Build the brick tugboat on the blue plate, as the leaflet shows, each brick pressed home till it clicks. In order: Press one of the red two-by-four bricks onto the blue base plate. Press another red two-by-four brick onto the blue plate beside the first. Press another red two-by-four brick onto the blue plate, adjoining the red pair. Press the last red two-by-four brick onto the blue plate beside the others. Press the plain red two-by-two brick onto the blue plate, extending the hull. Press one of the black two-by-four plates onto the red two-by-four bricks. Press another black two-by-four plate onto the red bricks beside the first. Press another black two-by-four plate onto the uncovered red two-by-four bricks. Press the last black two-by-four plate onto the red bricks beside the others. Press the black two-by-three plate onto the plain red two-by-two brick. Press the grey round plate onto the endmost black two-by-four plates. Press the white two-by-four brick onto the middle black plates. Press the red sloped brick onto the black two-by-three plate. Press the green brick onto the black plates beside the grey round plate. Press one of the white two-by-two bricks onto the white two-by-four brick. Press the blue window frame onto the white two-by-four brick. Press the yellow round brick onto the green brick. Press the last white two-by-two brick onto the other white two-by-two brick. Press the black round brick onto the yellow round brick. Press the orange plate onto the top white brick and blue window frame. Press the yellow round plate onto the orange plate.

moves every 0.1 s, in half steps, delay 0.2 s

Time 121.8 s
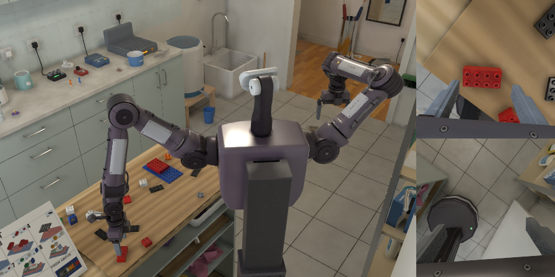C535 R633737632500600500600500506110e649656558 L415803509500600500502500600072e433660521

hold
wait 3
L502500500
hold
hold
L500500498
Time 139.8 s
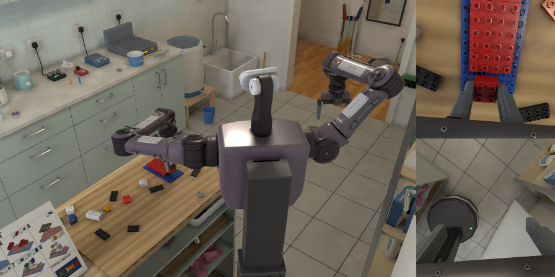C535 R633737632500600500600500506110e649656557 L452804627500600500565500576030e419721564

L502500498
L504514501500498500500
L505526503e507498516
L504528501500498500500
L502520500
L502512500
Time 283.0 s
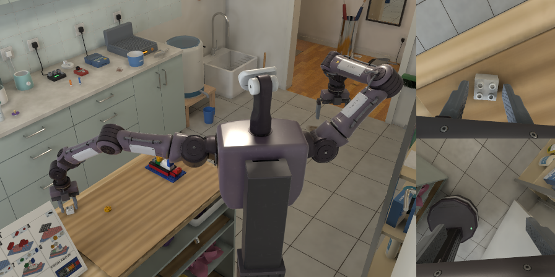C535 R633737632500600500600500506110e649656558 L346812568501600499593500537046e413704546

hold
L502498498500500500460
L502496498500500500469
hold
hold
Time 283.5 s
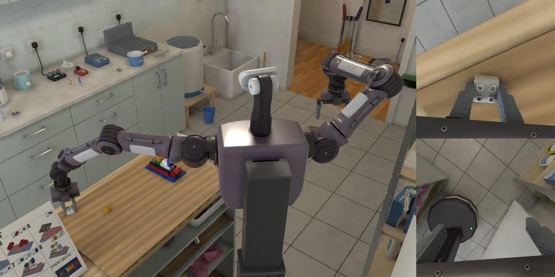C535 R633737632500600500600500506110e649656558 L346813568500600499593500537031e413705546

L503498497
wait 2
L519484508502498500500
L538474521502494500500
L556472535500492500500
L571476541498490500500e506456491
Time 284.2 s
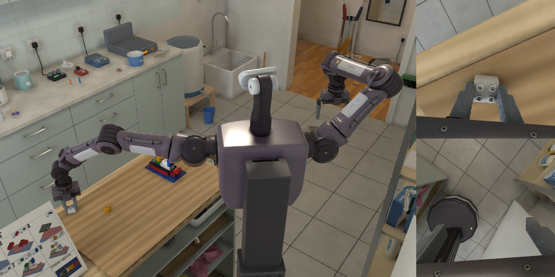C535 R633737632500600500600500506110e649656558 L348812570500600500592500538030e413704545

L583476552500488500500e508454494
L595476561500486500500e509458496
L600476566500484500500
L602474566500484498500
L602474566500486498500
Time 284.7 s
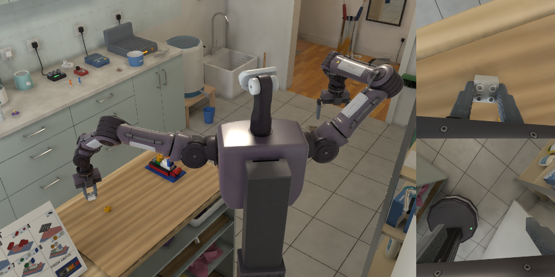C535 R633737632500600500600500506110e649656558 L370806585499600499587501549030e415692541

L604474567500486500500
L604474567500484500500
L602474566500484498500
L602476566500484498500
L602476566500484500500
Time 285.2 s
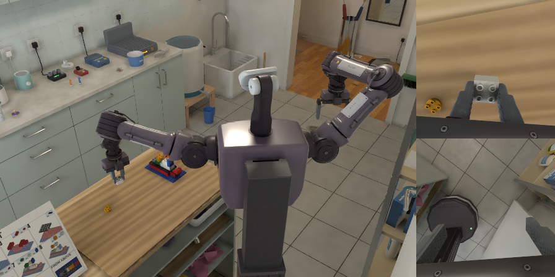C535 R633737632500600500600500506110e649656558 L398799604500600500579501561030e416688543

L602476566500486500500
L604474567502486498500
L598474564502484498500
L591476560500486500500
L579480551500488500500
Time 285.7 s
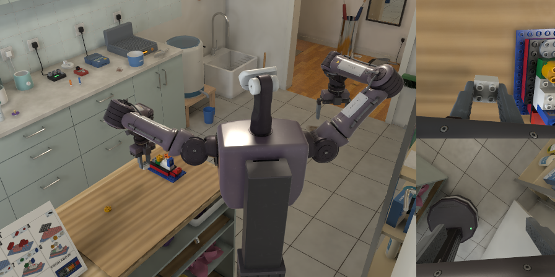C535 R633737632500600500600500506110e649656558 L425793623500600500569501572030e420685557

L564484543500490498500
L548488532500492498500
L532490520
L520492511502498500500
L511496505502498500500
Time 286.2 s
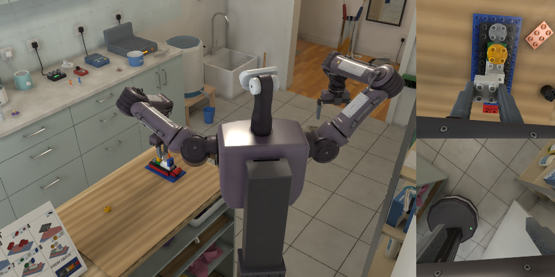C535 R633737632500600500600500506110e649656558 L444789635500600499562501578030e429680571

L504498501
L500498500
hold
hold
hold
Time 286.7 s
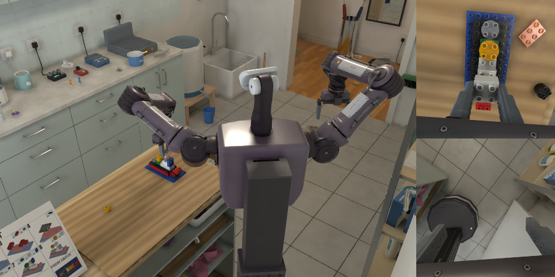C535 R633737632500600500600500506110e649656558 L446788637500600500561500579030e430680573

hold
hold
L497498497
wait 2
L500500498
L502508498
L502516498
L502520498
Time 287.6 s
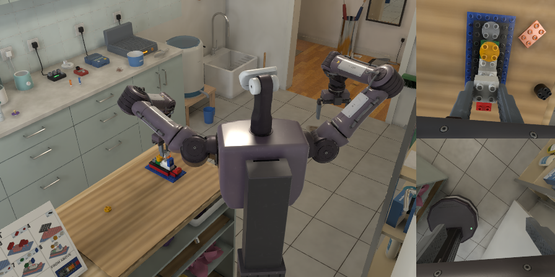C535 R633737632500600500600500506110e649656558 L445788637500600500561500579030e430680573

L500520498
L500518498
L501514496
L501508496
L499502494
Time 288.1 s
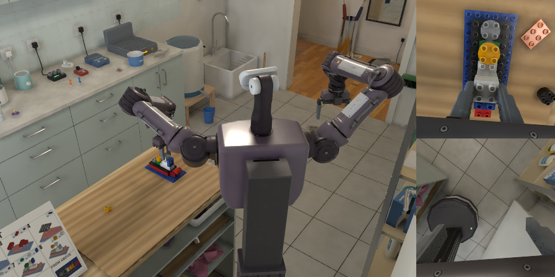C535 R633737632500600500600500506110e649656558 L446794637500600500561500579030e431682575

L501500494
L501500494
L503500497
hold
L504500499
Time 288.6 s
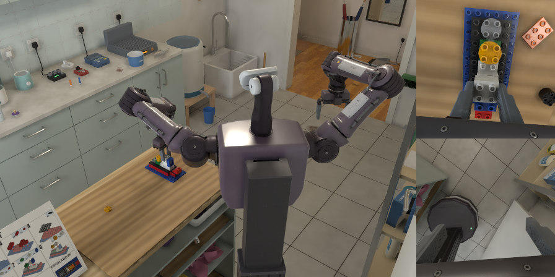C535 R633737632500600500600500506110e649656558 L446795637500600500561500579030e431683575

L502500500
L500502502
L498500502500498500500
L496500499
hold
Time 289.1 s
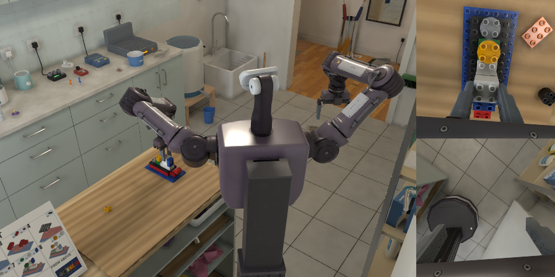C535 R633737632500600500600500506110e649656558 L446795637500600500561500579030e431683576

L497500495
hold
L501506496
L501512496
L501518496
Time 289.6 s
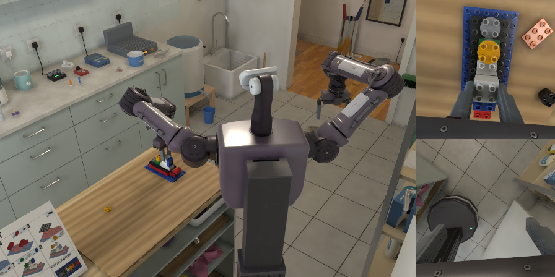C535 R633737632500600500600500506110e649656558 L446795637500600500561500580030e431683576

L501522496
L501520496
hold
hold
L501510496498500500510
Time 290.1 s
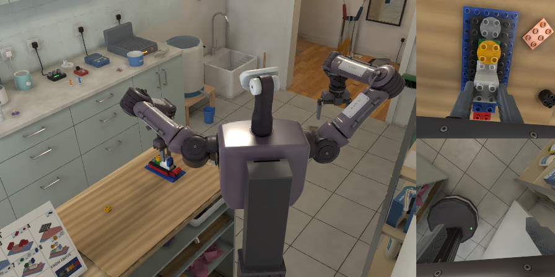C535 R633737632500600500600500506110e649656558 L446796637500600500560500580030e431683577

L499500496498498498511
L499498496
L501498496
L501498496
hold
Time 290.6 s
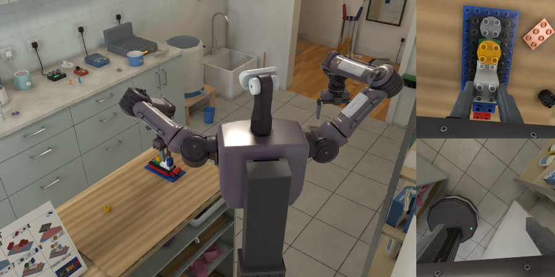C535 R633737633500600500600500506110e649656558 L446796637501600499560500580030e431683576

hold
L500496498
L500482500500502500500
L500466498
L500466498
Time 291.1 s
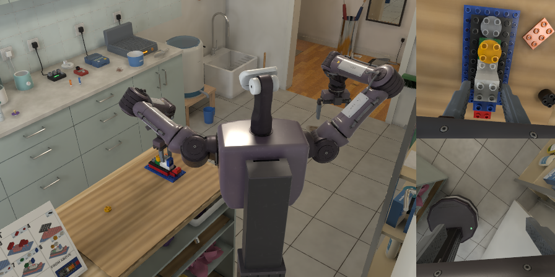C535 R633737632500600500600500506110e649656558 L446795637501600499560500580041e431683576

L501478496
L501490496
hold
hold
hold
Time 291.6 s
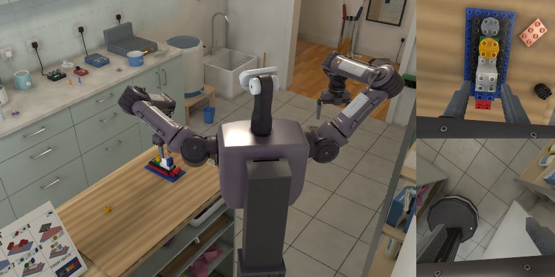C535 R633737632500600500600500506110e649656558 L446789637501600499561500580041e431680574

hold
L499498496
L497498493 B502499500
L494498490 B503497500
L492498490 B504496500
L492498490 B505495500
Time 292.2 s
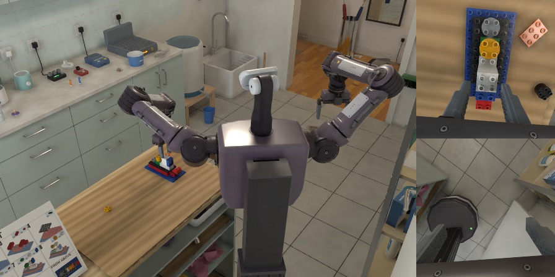C535 R633737632500600500600500506110e649656558 L446789637501600499561500580041e431680574

L493498486 B506494500
L489500483 B507494500
L488498481 B508493500
L485498478 B509492500
L485500478 B510491500
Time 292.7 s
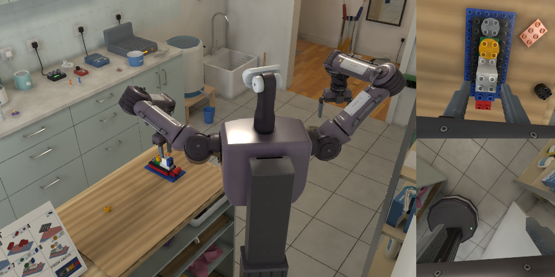C535 R636737636500600500600500506110e652656562 L446789637501600499560500580041e431680574

L485498478 B510491500
L483498474 B511491500
L482498473 B511490500
L480500473 B512489500
L482500473 B512489500
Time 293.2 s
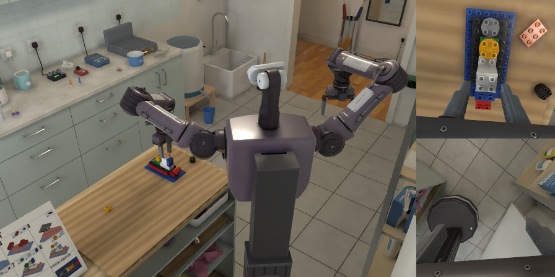C535 R641737642500600500600500506110e657656567 L446789637501600499561500580041e432681573

L482498473 B512490500
L480498473 B512490500
L480498471e486514472 B512489500
L480498471 B512489500
L482498473 B511490500
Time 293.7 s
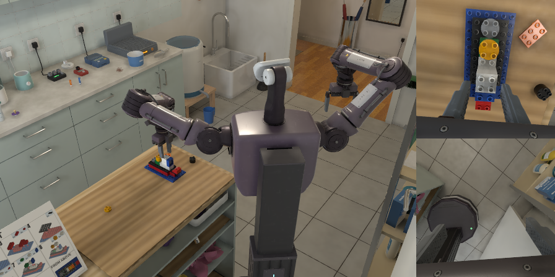C535 R646737649500600500600500506110e662656574 L446789637501600499561500580041e434683572

L483498476 B511490500
L483500476 B510490500
L485498476 B510491500
L486498478 B509492500
L486498478 B509492500
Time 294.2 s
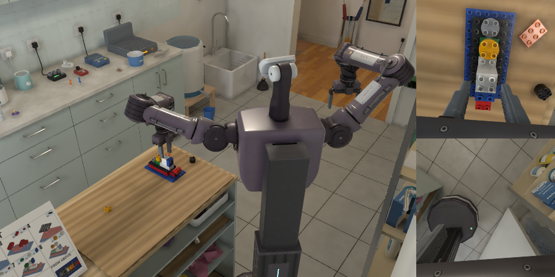C535 R651737655500600500600500506110e667656581 L446789637501600499560500580041e436687571

L486498480 B508493500
L489498483 B507494500
L491498486 B505495500
L493498486 B504496500
L494498488 B504497500
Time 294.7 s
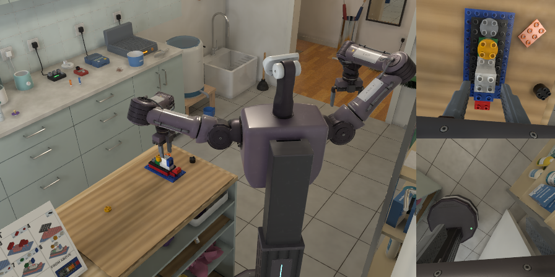C535 R655737660500600500600500506110e671656586 L446789637501600499561500580041e438690570

L496498491
B501499500
hold
hold
L501498496
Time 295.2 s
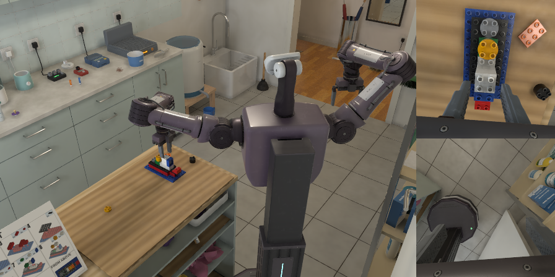C535 R656737662500600500600500506110e672656588 L446789637501600499561500580041e438690569

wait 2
L520498511502512500500
L542498524502526500504
L561504537500538502500
L576514546500548502500
L583532550500550500500
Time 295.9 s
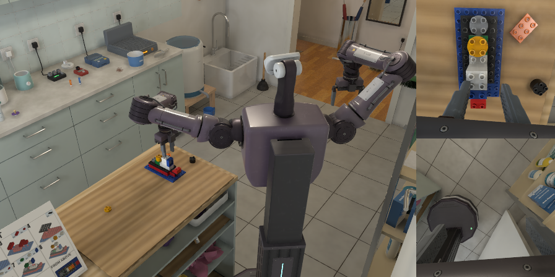C535 R656736662500600500600500506110e672656588 L450789640500600500568500573041e439689573

L578546546500548498500
L563546539502540498500
L549536530502530498500
L533522518502520498500
L520512511502514498500
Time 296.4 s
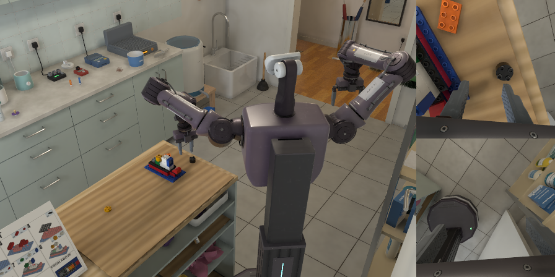C535 R656737662500600500600500506110e672656588 L470799653500600499593501538045e449683597

L509506504
L502502500500502500500
hold
L498498498
L498500498
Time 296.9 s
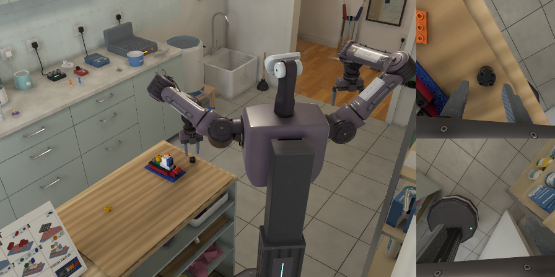C535 R656737662500600500600500506110e673656587 L476802656500600500596500527045e453683604

L500518500
L500536500
L500540502
L500534500
L500522500
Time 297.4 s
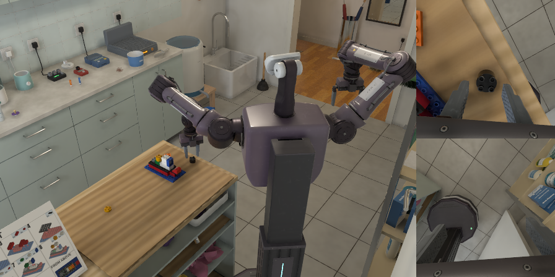C535 R656737662500600500600500506110e673656587 L476808657500600500596500527045e454685606

L500512498502500500460
L501506496500500500460
L501502496500498500460
hold
L500500498500500500500
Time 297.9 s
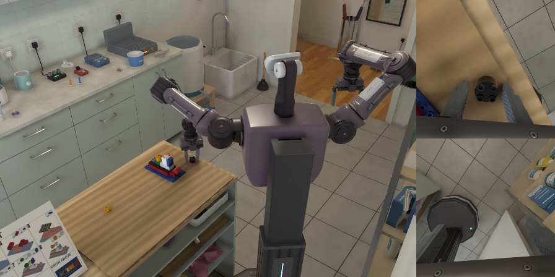C535 R656737662500600500600500506110e673656587 L476813657500600500596500527045e454688609

hold
hold
L500498498500500500460
L500498498500500500469
hold
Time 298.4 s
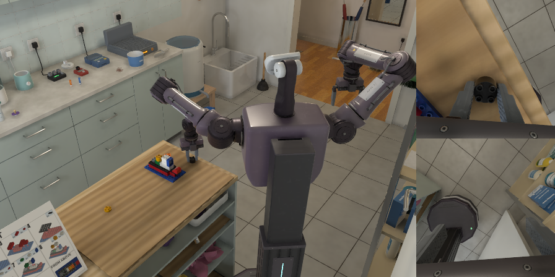C535 R656737662500600500600500506110e673656587 L476813657500600500596500527031e455689609

hold
L489480493500494500500
L474460490500488500500
L451446483500478500500
L432438474500468500500
L423430470500464500500
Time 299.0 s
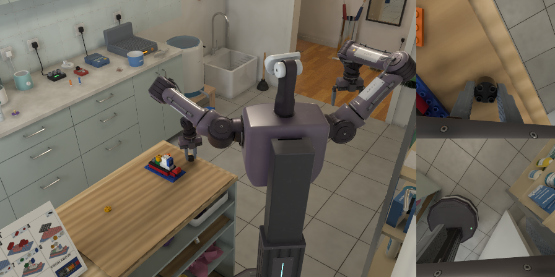C535 R656737662500600500600500506110e673656587 L473809656500600500595500531030e453687605

L417428469500462502500
L417436469500460502500
L420450472500462500500e478512442
L428476473498466500500e484518462
L438498476498470502500e488520479
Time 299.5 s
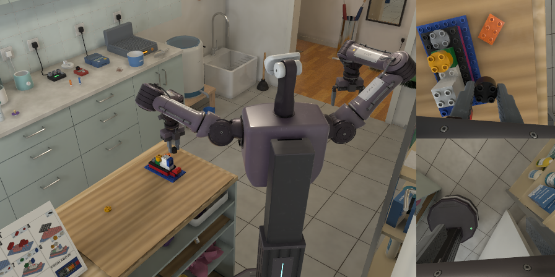C535 R656737662500600500600500506110e673656587 L452791649500600501579499562030e443684584

L455510483500480502500e494514492
L472514489500488502500
L485510493500492502500
L495504495
hold
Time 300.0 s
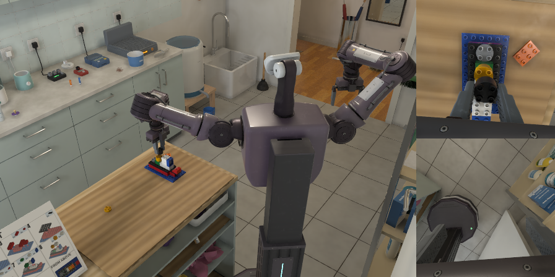C535 R656737662500600500600500506110e672656588 L437790644500600500562500578030e440688577

hold
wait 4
L503498497
hold
hold
hold
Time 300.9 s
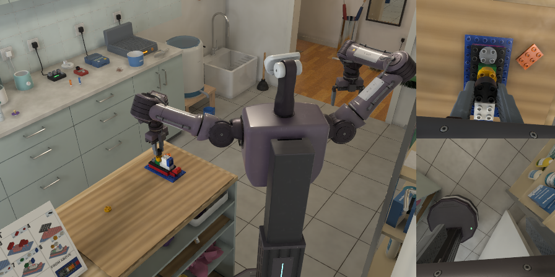C535 R656737662500600500600500506110e673656588 L436791644500600500561500579030e440689576

L500506500
L498514500
L496514499500498500500
L498510498
L503506497
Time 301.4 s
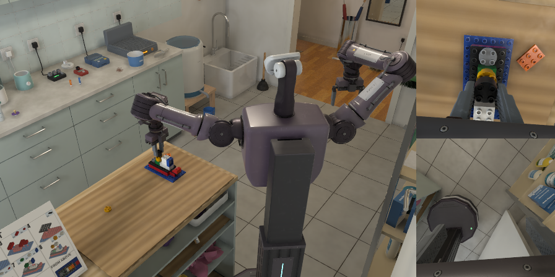C535 R656737662500600500600500506110e672656588 L436793644500600500561500579030e440689577

L505502497
L505500497
L504498499
L504498501
hold
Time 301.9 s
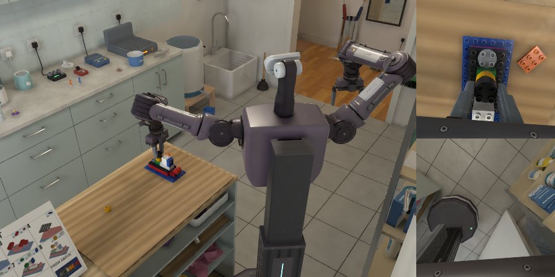C535 R656737662500600500600500506110e673656588 L436795644500600500560500580030e440690578

L500498500
L498498500
L497498497
L497498495
L499500494
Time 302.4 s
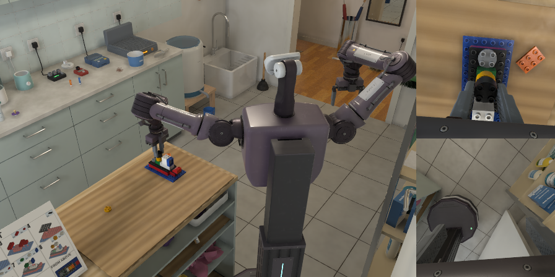C535 R656737662500600500600500506110e672656588 L436795645500600500560500580030e440689579

L501500494
L503500495
hold
L503506497
L503512497
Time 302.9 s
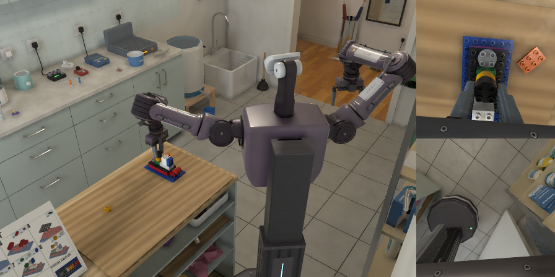C535 R656737662500600500600500506110e673656588 L436795644500600500560500580030e440690578

L503518497
L503522497
L503520497
hold
hold
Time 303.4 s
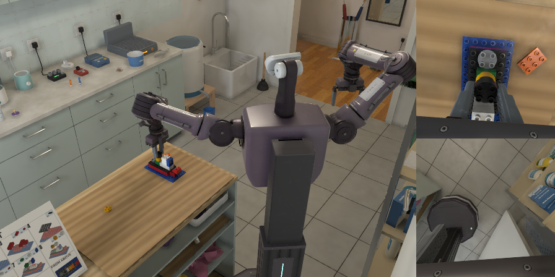C535 R656737661500600500600500506110e672656588 L436796645499600500560501580030e440690580

L503508497500500498510
L503500497500498498511
L503498497
L503496497500500498500
hold
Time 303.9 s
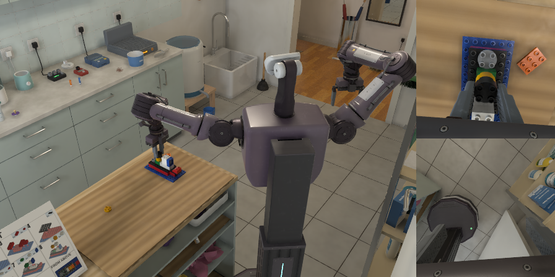C535 R656737662500600500600500506110e672656588 L436796645499600500560500580030e440690579

hold
hold
L500496498
L500478498
L502460500500504500500
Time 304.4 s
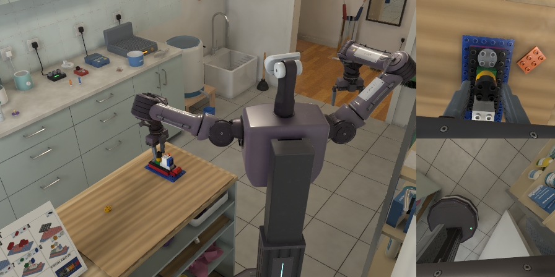C535 R656737662500600500600500506110e672656587 L436795645500600500560500580041e440690579

L507456514500518500500
L512462529500532500500
L516480545500544500500
L520502554500554500500
L520534554500554500500
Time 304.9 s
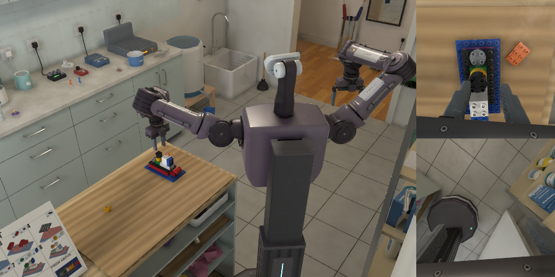C535 R656736661500600500600500506110e672656588 L437787648500600500570500572041e442685580

L519558550502548500500
L516560538502538500500
L510548529502528500500
L506532518502520500500
L504520509502512500500
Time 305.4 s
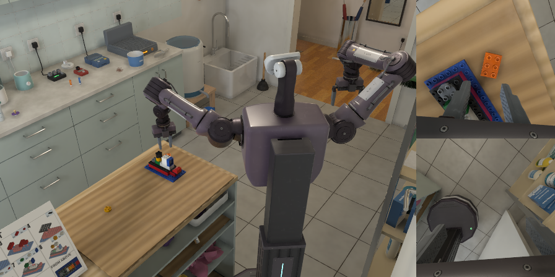C535 R656737662500600500600500506110e673656587 L443798663500600499595500530041e450684599

L503508503
L502502500
L500498498500500500500
hold
L500502498
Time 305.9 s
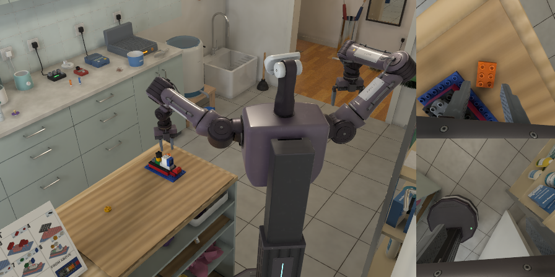C535 R656737662500600500600500506110e673656587 L444802666500600500597500523041e452687604

L500518500500502500500
L502534502500504500500
L502538500
L500534500
L500524498
L501514496500500500460
